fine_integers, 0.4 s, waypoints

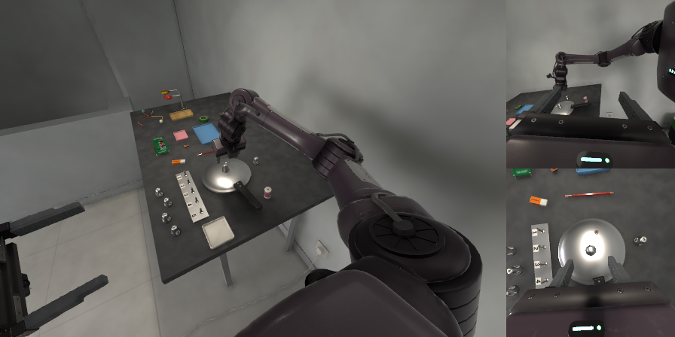R 635 -353 137, 41 -9 -91, -22 -98 0, 65. L 373 48 354, -2 -100 -7, -96 4 -29, 110. Camera 119 -54 620, 56 -47 -68, -64 -77 0
63532,-35289,13722,30060,-3364,6659,6501,37307,4760,35435,10776,-14926,13669,11000

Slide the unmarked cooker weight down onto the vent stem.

done
